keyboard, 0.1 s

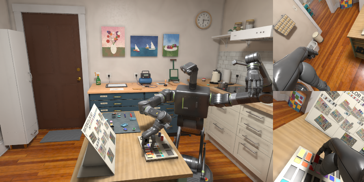R 72 592 914, -5 99 -16, -98 -8 -18, 14, tips 15 27 124, 15 67 125, 6 45 63, -10 43 56, -22 41 51. L 676 235 955, 0 100 0, 39 0 92, 96, tips 15 12 123, 21 -106 124, 4 -106 125, -13 -107 122, -28 -104 102. Base. Camera 632, 0 23 97, 100 0 0

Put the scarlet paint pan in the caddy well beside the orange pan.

R> f2 x14
